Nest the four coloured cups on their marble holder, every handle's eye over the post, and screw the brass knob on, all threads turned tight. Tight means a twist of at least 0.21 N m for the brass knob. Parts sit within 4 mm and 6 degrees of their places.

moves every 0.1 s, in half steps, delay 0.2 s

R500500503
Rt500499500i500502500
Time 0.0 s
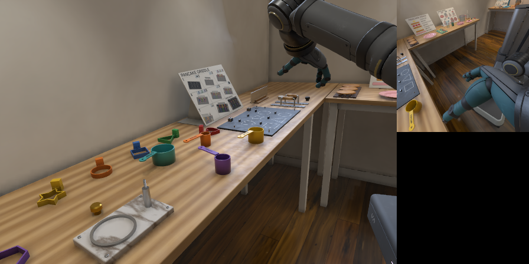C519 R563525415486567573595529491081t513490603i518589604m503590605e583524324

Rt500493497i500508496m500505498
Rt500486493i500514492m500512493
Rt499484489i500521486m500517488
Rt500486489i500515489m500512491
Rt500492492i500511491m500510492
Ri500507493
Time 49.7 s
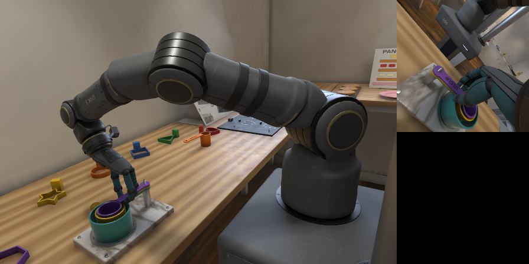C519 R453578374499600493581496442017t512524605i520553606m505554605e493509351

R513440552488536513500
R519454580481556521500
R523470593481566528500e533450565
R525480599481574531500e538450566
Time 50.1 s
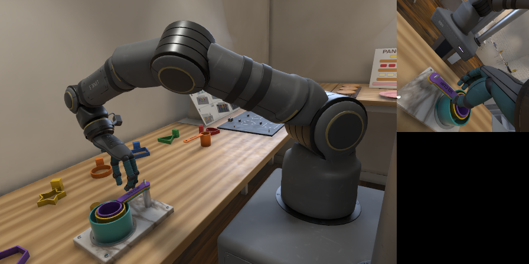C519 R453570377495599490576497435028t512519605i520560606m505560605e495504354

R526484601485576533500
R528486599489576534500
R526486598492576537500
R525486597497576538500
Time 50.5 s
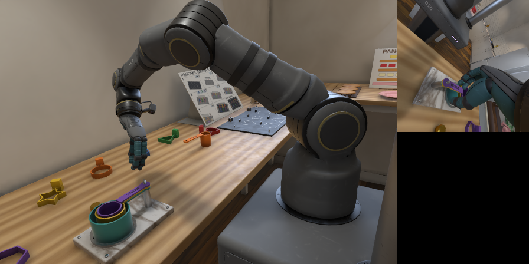C519 R456566393473595486544499410031t513517605i520561606m505561605e501496364

R525486597501576538500
R524486594505576536500
R524488594509576534500
R523488593512576534500
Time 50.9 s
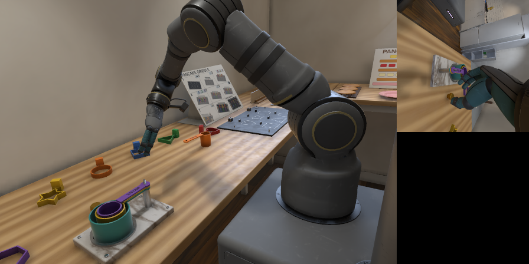C519 R459563410450586500501501400031t513517605i520561606m505561605e508490370

R523488593514576531500e533474493
R525492592514578521500
R527496591510580510500
R532504587498582496500
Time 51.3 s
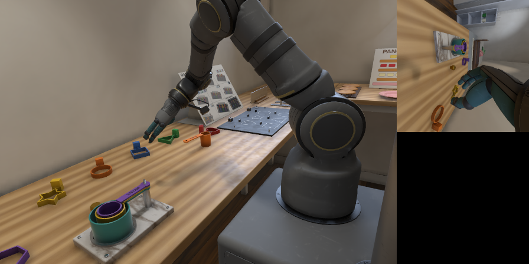C519 R462561424440576526463502407031t513517605i520561606m505561605e515484371

R534508584485580486500
R537512581473578482500
R535514579468576483500
R537516581464574485500e466528515
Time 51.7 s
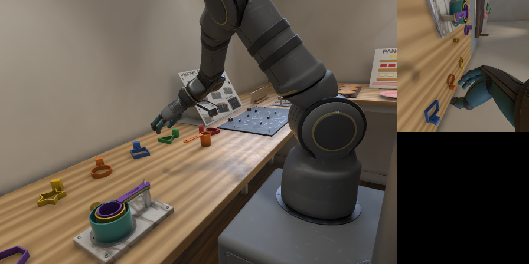C519 R469561442460573555421503439031t513517605i520561606m505561605e517482369

R537516581463574489500e462536524
R539516580462574494500e462542534
R539518580461574498500
R543518583460576503500
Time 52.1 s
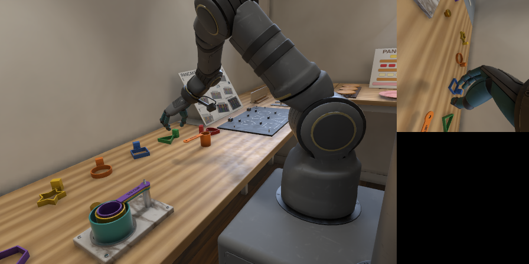C519 R476564456491587549403502478031t513517605i520561606m505561605e512487372

R543518583461574508500
R544518581463574512500
R543518576466570515500
R539516567472564517500
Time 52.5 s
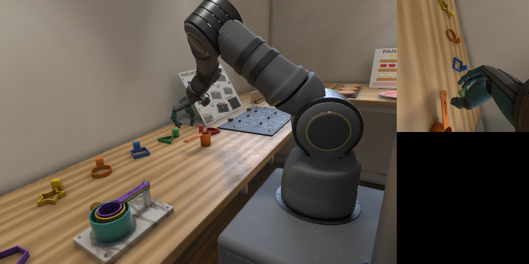C519 R483567467507595531401502515031t513517605i520561606m505561605e507494380

R534514558477556517500
R528510549482544517500
R522508537486534512500
R515504524492522507500
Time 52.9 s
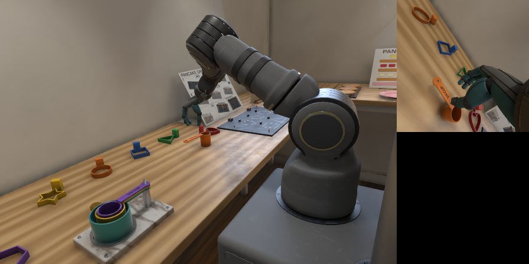C519 R490570480505600507417501556031t513517605i520561606m505561605e508501390

hold
hold
hold
R500500500
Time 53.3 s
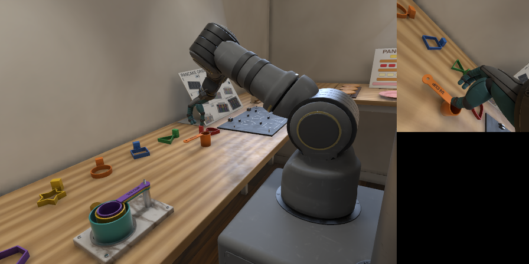C519 R493572485501600500427501568031t513517605i520561606m505561605e509504394

hold
R500510500
R500530500
R501546498
R501554498
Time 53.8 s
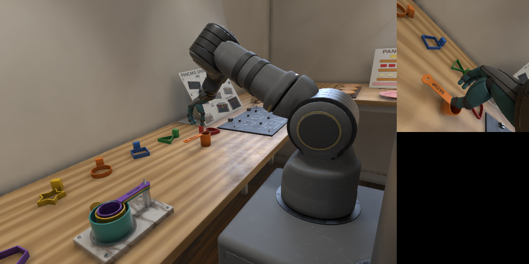C519 R493572485501600500427500568031t513517605i520561606m505561605e509504394

R500550500
R500544500
R500532500
hold
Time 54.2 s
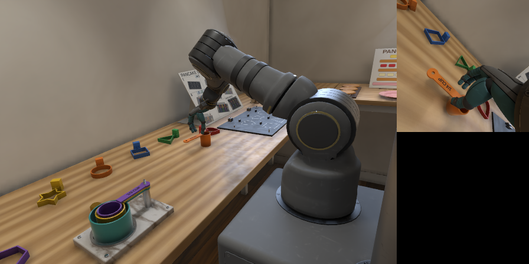C519 R493581484501600500427500569031t513517605i520561606m505561605e508507395

hold
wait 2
R500500500t500506500i500494500m500495500
hold
Rt500506500i500494500m500495500
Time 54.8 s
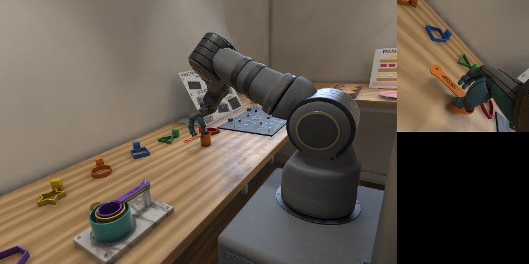C519 R493584484501600500427500568031t513517605i520561606m505561605e508508396

Rt500505500i500494500m500495500
Rt500504500i500494500m500495500
Rt500505500i500494500m500495500
Rt500501500i500498500m500499500
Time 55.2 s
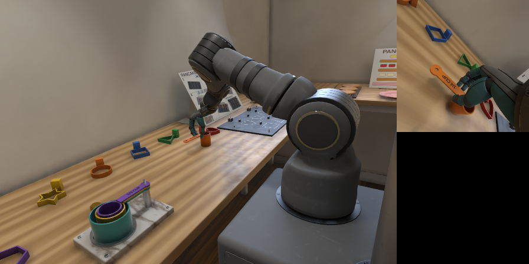C519 R493584484501600500427500568018t513524605i520554606m505555605e508508396

Rt500507498i499496499m500498499
Rt501513496i499494498m500496498
Rt502516495i498493497m500494497
R500488500
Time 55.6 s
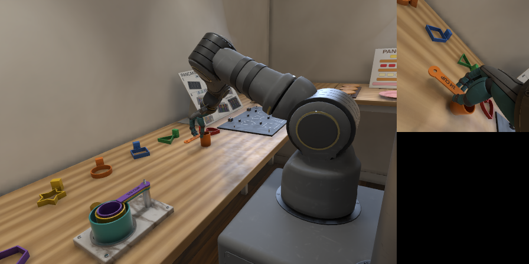C519 R493584484501600500427500568015t513524605i520551606m505552605e508508396

R500470500t502515495i498491497m500493497
R500442500
R500416500e503472482
R498394496500496500500e507466478
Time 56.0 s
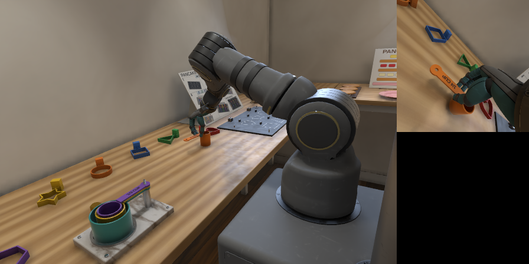C519 R493583484501600500427500568013t513526605i520551606m505552605e508508396

R496380489500490500500
R486392472500474500500
R478424453500456500500
R468458436500440500500
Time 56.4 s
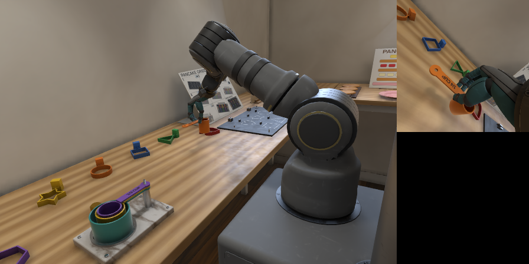C519 R493567484500600500426500567013t513526604i520551606m506552605e509502392

R463482427500432500500
R463492424500428500500
R461496423500428500500
R461496423500428500500
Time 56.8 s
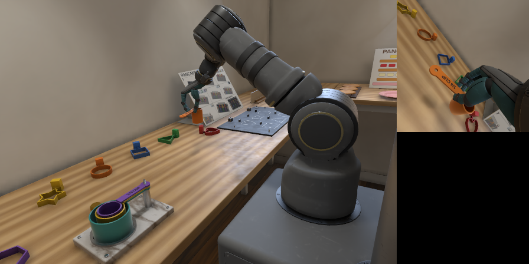C519 R488557474500600501409500542013t513526604i520551606m506552605e512496389

R461496423498428499500
R461496423498428499500
R461496425500428500500
R463496424499428502500
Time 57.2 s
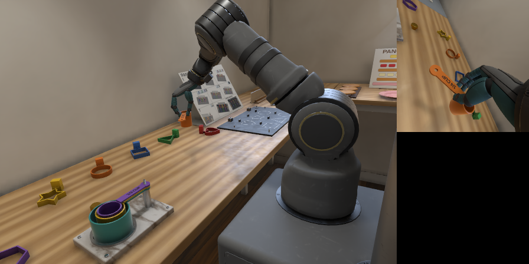C519 R482556461500600502400500502013t513526604i520551606m506552605e512494387

R463496424499428502500
R461496423497428500500
R461496423500428500500
R464496422500430500500
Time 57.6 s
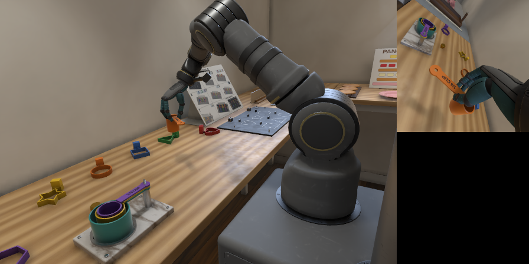C519 R475555448499600502408500460013t513526604i520551606m506552605e512493385

R467496422500430500500
R469498419500430500500
R473500417500428500500
R475502413497430500500
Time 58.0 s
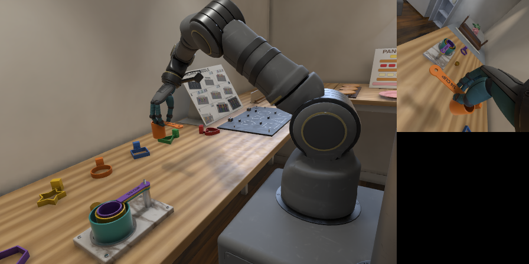C519 R470555437499600502428500430013t513526604i520551606m506552605e510494383

R477504412497430500500e478504466
R478504410500430500500
R478504410500428500500
R478504410500428500500
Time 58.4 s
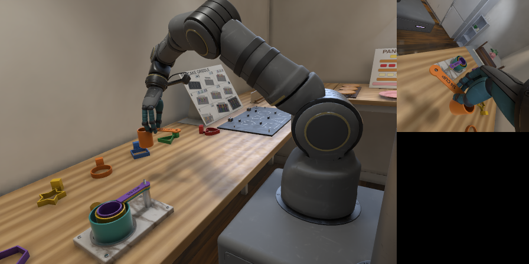C519 R465555422498600501463500407013t513526604i520551606m506552605e507494378

R478502410497428500500
R478504410500430500500
R478504410500430500500
R477504412500430500500
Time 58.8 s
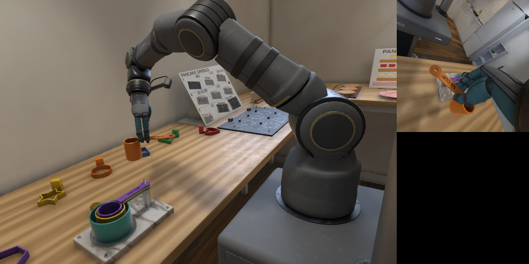C519 R460556405497600500509500400013t513526604i520551606m506552605e504494371

R477502412497430500500
R480502414497432500500
R482502418498434499500
R483508427500442500500
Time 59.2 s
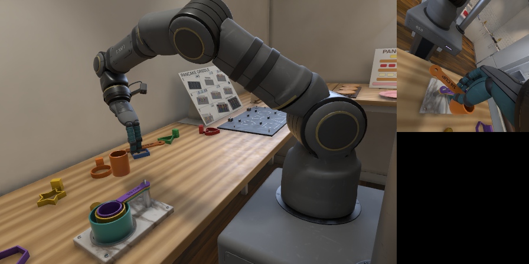C519 R456556390497600499549500413013t513526604i520551606m506552605e502495364

R484514438500450500500
R488522453499462502500
R493530472499476502500
R497530488
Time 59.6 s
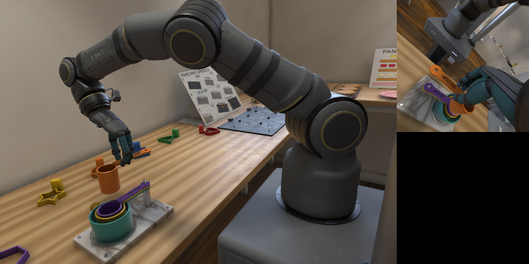C519 R453558377498600497576500435013t513526604i520551606m506552605e500497357

R500520497
hold
R502502501500500500500
hold
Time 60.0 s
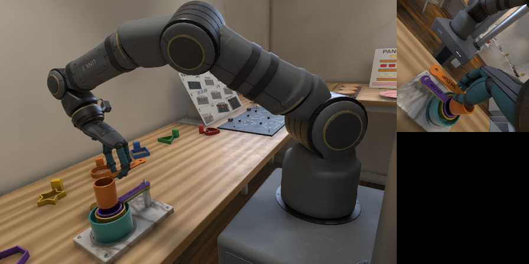C519 R452562373498600497583500444013t513526604i520551606m506552605e499498355

hold
R500506503500506497500
R500514503500510493500
R500524503
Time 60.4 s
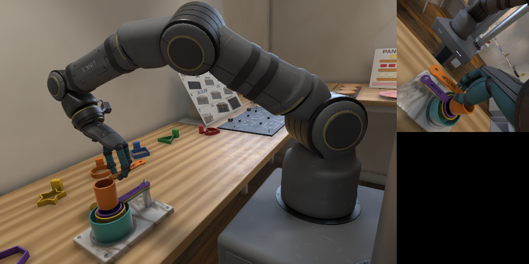C519 R452563373498600497583500444013t513526604i520551606m506552605e499498355

R500530503
R502532501
R502530501500498500500
R502526501
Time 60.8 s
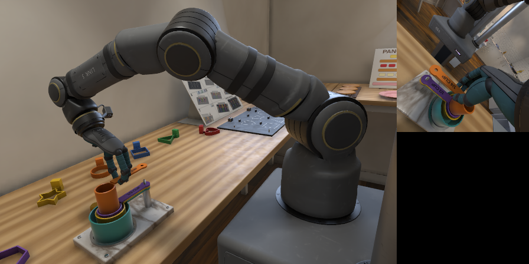C519 R452566373501600497580497440013t513526604i520551606m506552605e497501356

R499522502
R499518502
R500514503500498500500
R502508501
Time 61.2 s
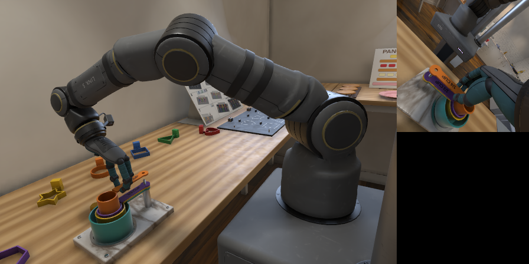C519 R452571373501600497581497441013t513526604i520551606m506552605e496503355

R502504501
hold
hold
hold
